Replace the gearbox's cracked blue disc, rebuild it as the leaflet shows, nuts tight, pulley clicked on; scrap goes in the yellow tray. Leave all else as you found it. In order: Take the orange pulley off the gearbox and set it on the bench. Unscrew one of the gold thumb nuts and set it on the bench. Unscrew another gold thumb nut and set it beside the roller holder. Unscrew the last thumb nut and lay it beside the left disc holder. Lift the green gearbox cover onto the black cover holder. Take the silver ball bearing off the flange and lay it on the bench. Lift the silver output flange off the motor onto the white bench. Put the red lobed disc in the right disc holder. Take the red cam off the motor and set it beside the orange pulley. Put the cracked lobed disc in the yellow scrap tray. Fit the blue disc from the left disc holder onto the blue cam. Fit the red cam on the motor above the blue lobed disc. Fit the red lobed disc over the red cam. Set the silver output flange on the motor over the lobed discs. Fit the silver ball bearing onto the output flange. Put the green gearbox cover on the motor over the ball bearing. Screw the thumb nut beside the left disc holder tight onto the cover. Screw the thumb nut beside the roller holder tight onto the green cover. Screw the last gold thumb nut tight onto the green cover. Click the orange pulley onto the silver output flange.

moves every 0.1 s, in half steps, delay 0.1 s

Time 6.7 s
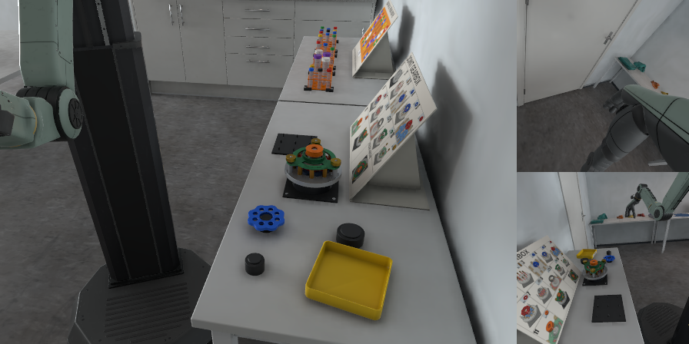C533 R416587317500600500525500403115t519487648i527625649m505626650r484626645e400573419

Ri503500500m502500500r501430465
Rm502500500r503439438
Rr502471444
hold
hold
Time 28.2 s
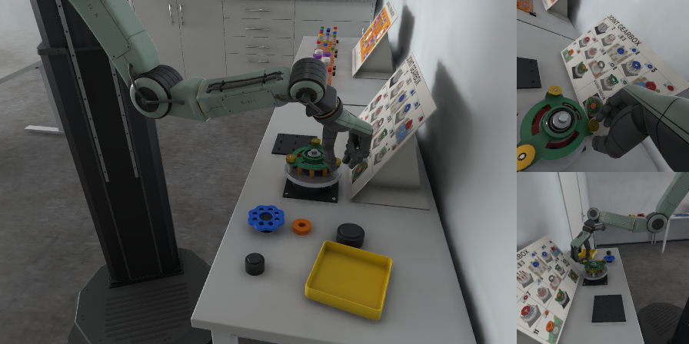C533 R546622452500600500589500545028t518533649i531580650m508580650r487549579e442579460

R463498524t502500500
R472502538i499493499
R487502544t501499500i499490498
R503504538i499493498m501494498
R521502522i500499500m501492498
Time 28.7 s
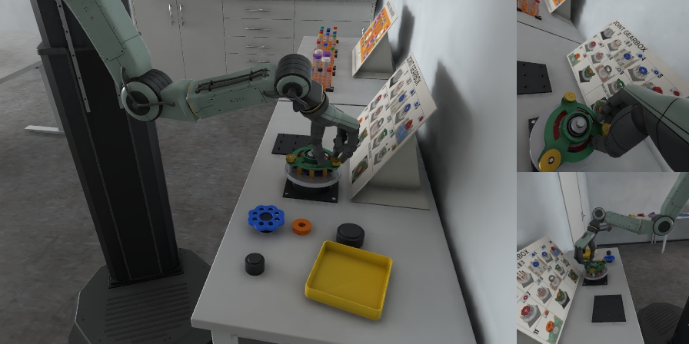C533 R541622460500600500589500545029t519533649i531578650m508583651r487549579e435582464

R535498499i500502500m500497499
R536500478m500500501
R524500463
R510498453t494505499m500501500
R493500461t492509499
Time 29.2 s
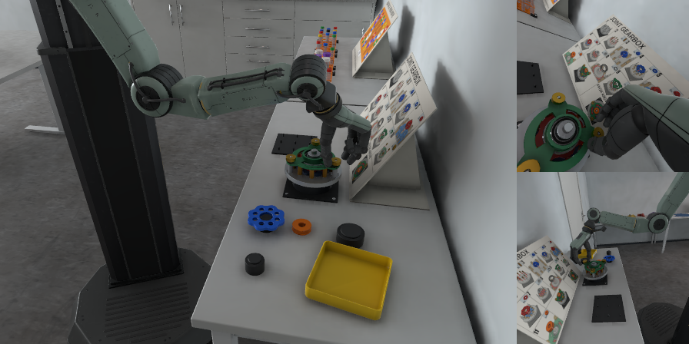C533 R547622456499600500589500545034t523526650i531580649m508579650r487549579e442579462

R474502479
R464500503t500501500
R463498524i500499500
R471502540i500493499
R487502544t501499500i499490499
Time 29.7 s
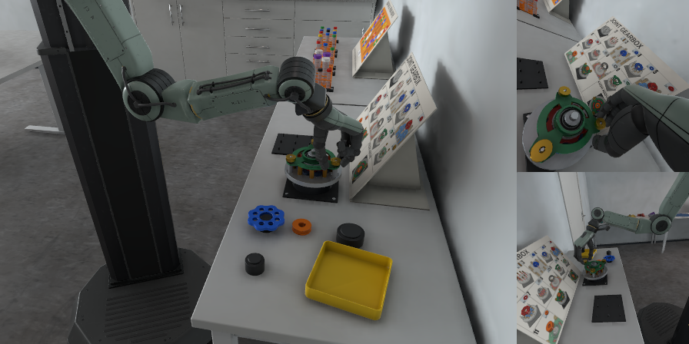C533 R542622455501600500589499545033t519533649i531587651m508583650r487549579e437581462

R503502538i499493499
R521500522i500499500m500493498
R533500498i500501500
R536500478i500502500m500499500
R524500463m500501501
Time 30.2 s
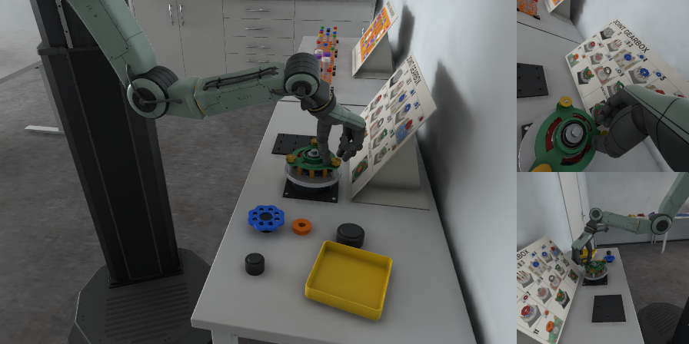C533 R546622460500600500589500545029t523531649i530578650m508579649r487549579e439580464

R510500453t494505499
R493500461t492509498
R474500479
R464500503t500501500
R463498524t501499501
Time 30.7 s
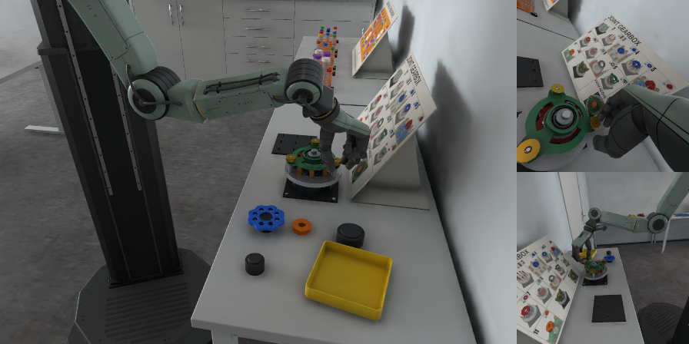C533 R545622452500600500589500545028t518534648i530583650m508580650r487549579e440579460

R472502538
R485502542i500490498
R498502524i500493499m501494498
R511500497i500499501m501492498
R516498486i500501501m500493498
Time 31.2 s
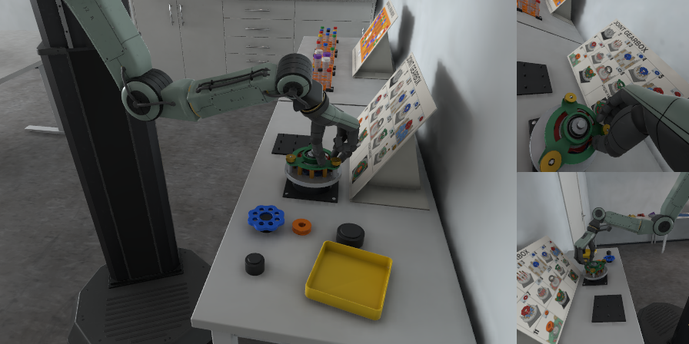C533 R542622459500600500589500545029t519533649i531578649m509583651r487549579e435582464

R514500487m500494498
R508500494i500501500
R503498497m499497499
Rm499500500
Rm500502501
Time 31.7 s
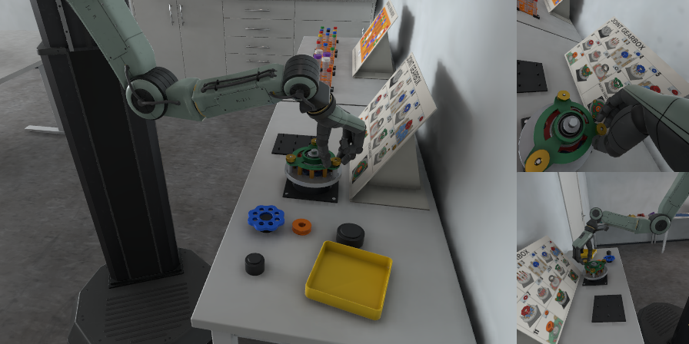C533 R544622457500600500589500545026t519533649i531579650m508577649r487549579e438580462

hold
Rm500502501
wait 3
R499500520
R501502535
R514500516
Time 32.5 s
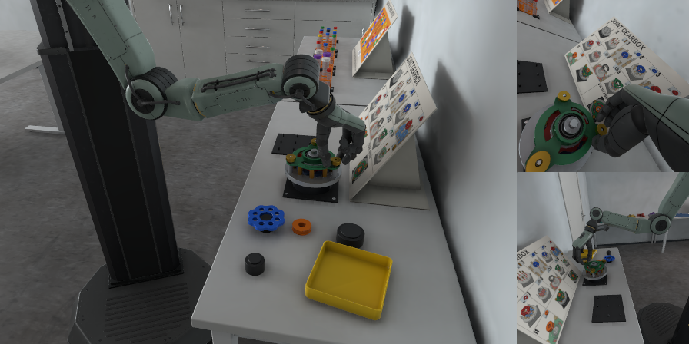C533 R544622458500600500589500545028t519533649i531580650m508579650r487549579e438581463

R527498484
R522500462
R512500452
R496500460t493508498
R474502479
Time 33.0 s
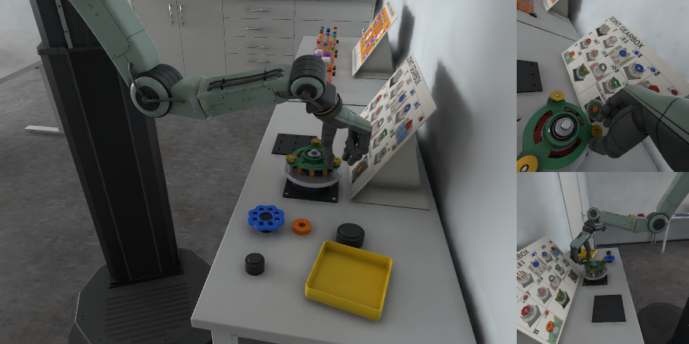C533 R548622454500600500589500545031t520529650i531580650m508579650r487549579e442579461

R462500505t500501500
R463498524t501499500
R472502538i500493498
R487502542i499490498
R503504538i499494498m501494498
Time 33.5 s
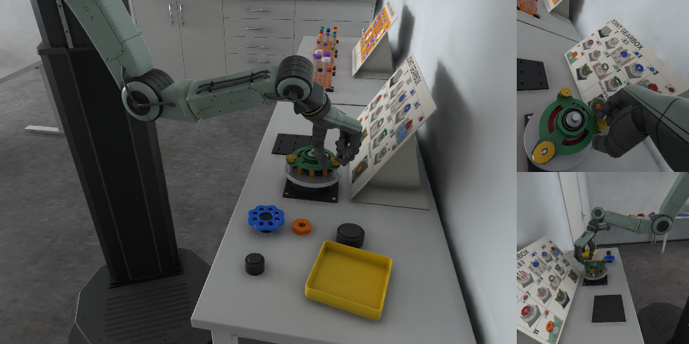C533 R542622456501600500589499545032t519533649i531583651m507585651r487549579e435582463

R521502522i500499500m501493497
R533498498i500501500m500497499
R536498478i500502501m500499500
R524500463m500501501
R510500453
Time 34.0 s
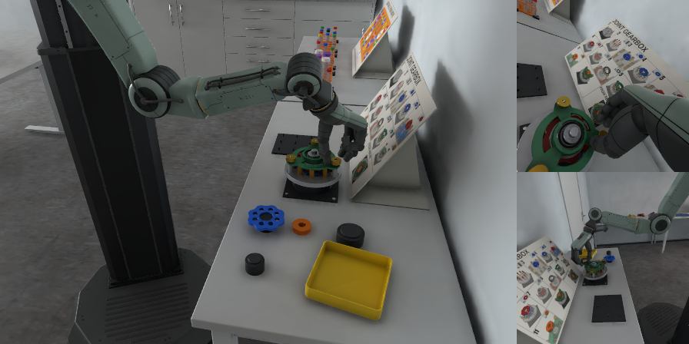C533 R547622460499600500589501545032t524528649i530579650m508579649r487549579e441580463

R493500461t494509499
R474500479
R464500503t500501500
R463498524
R471502540i500493499
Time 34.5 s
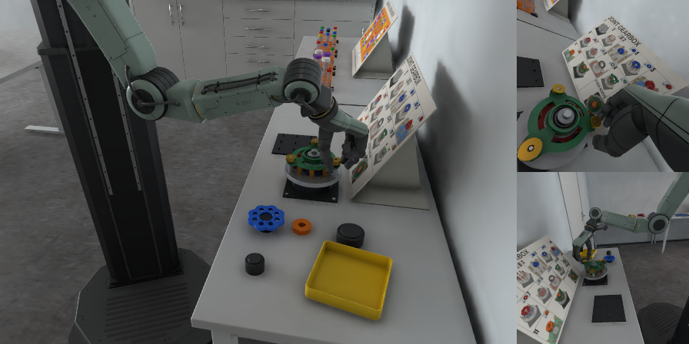C533 R544622452501600500589499545030t519534649i530586651m508580650r487549579e438580461

R487502544i500490498
R503504538i500493498m501494498
R521502522i500499500m500492498
R535500499i500501500m500497499
R536500478i500502501m499500500
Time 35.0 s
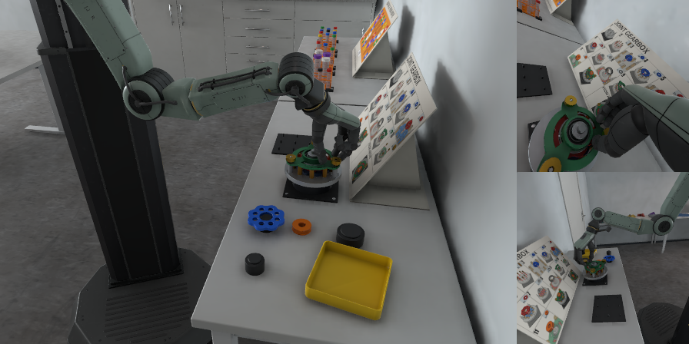C533 R543622461500600500589500545026t519533649i531577649m508580650r487549579e437581464

R524498463m500501500
R510498453i500501500
R493500461t492508498
R474502479t497505499
R464500503t500501500
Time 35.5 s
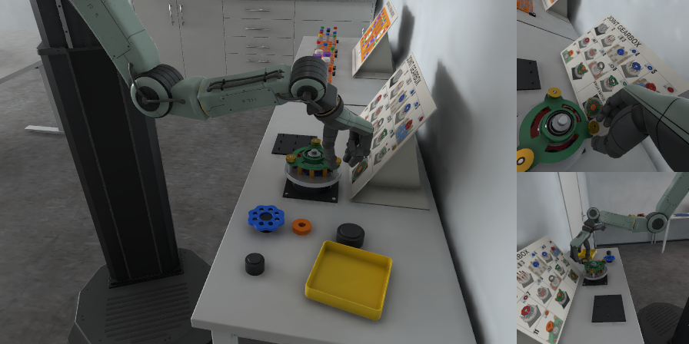C533 R547622453500600500589500545028t519532649i531579650m508579649r487549579e442579460

R463498524
R472502538i500493499
R487502544t501499500i499490498m500499500
R503504538i499493499m501494499
R521502522i500499500m500493498
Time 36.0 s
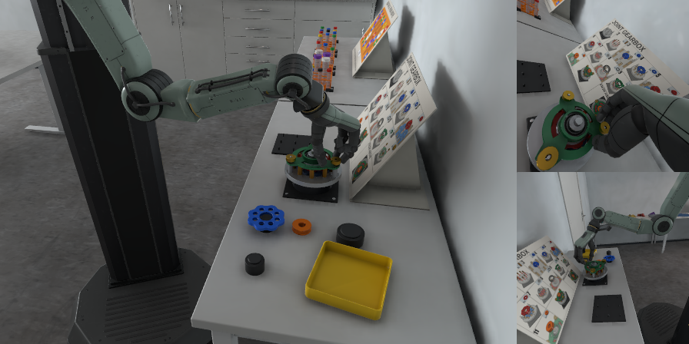C533 R541622459501600500589500545030t519533649i531580650m508585651r487549579e435582464

R533498498i500502500m500497499
R536500478m500499500
R524500463i500501500m500501500
R510498453t494505499
R493500461t493509498m500501500
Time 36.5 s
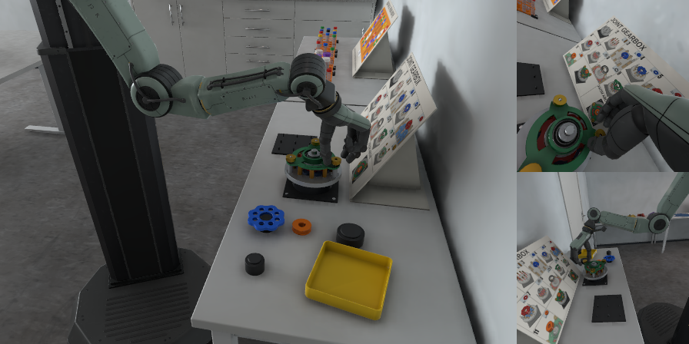C533 R547622457499600500589501545035t525526650i531580649m508579650r487549579e442579462

R474502481t497505499
R464500503t500501500
R463498524i500499500
R472502538i500493499
R487502544i499490498
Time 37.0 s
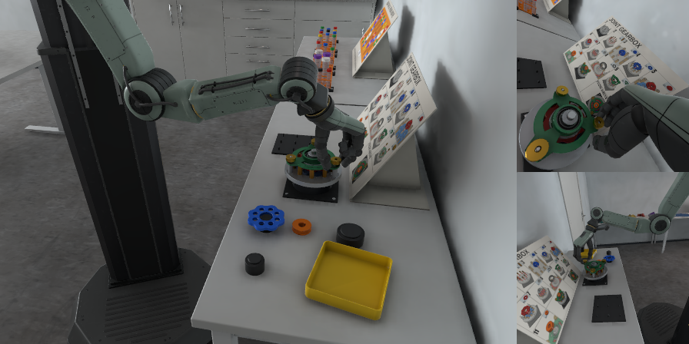C533 R542622454501600500589499545032t519533648i531587651m508581650r487549579e437581462

R503504538i499494499m501494499
R522502520i500499500m500493499
R536498497i500502500m500497499
R536500478i500502500m499500500
R524500463m500501500
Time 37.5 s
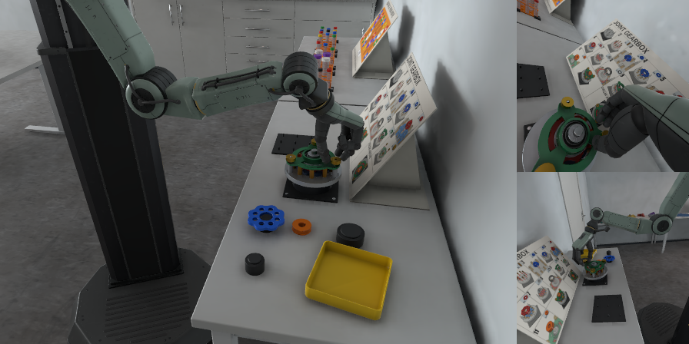C533 R545622461500600500589500545027t520532649i531578650m508578650r487549579e439580464

R509498455
R492500465t496509499
R474502481t499503499
R464500503t500501500
R464498522t501499500i500499500
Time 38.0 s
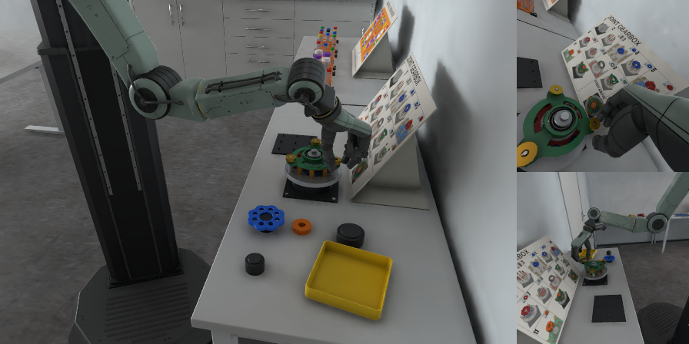C533 R545622452500600500589500545027t519534648i531580650m508579650r487549579e440579460

R472502536
R487502542i499491499
R505504536m500493498
R524502520i500499500m500493498
R534498496i500501500m500498499
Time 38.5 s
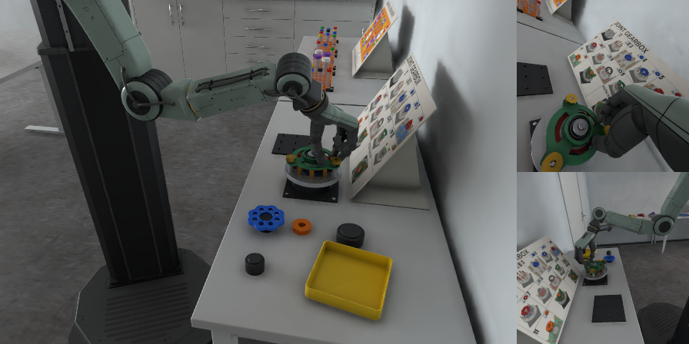C533 R541622461500600500589500545028t520533648i530578650m508581650r487549579e435582464

R535500478m500500501
R524500463m500501501
R509498455t495505499
R492500465t495508499
R474502481t499504500
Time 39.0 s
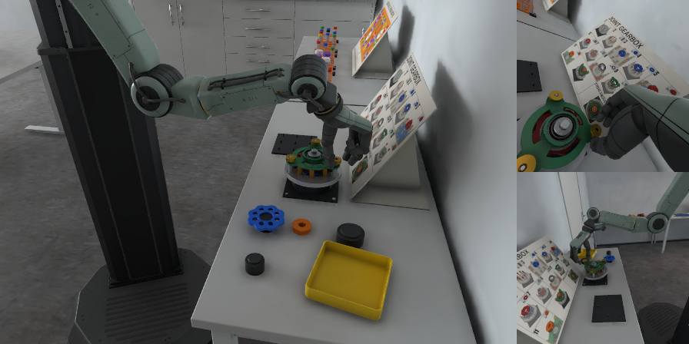C533 R548621454500600500589500545030t520530649i530579650m508579650r487549579e442578461

R464500503t500501500
R463498524
R472502536t501499500
R488502538i499491498
R507502514m500493498
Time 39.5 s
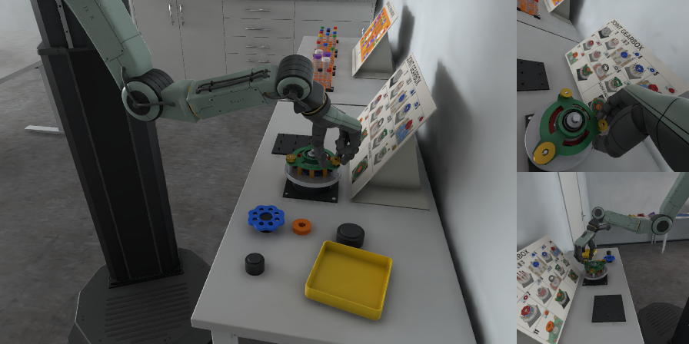C533 R541621456501600500589499545032t519533649i531582650m508586652r487549579e435582463

R522498487i500499500m500493498
R519498482i500501501m500494498
R508500494m500497499
Rm500501500
hold
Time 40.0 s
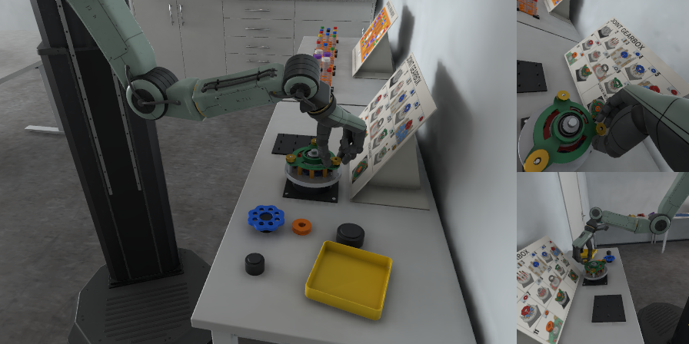C533 R544621456500600500589500545027t520533649i530579650m508577649r487549579e439580462

hold
hold
Rt500503500i500496500m500497501
Rt500505500i500494500m500496501
R500500500500498500500i500494500m500495500
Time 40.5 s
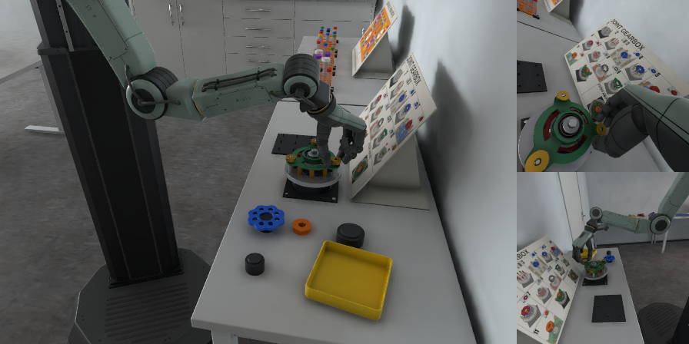C533 R544621457500600500589500545027t520533649i530579650m508579650r487549579e439580462

Rt500504500i500494500m500494500
R500500500500498500500t500503499i500498499m500498499
Rt501511497i499495498m499495498r500500498
R498500500500498500500t502518494i499493497m499493496r500500496
R498498500t502520494i499491497m499491496
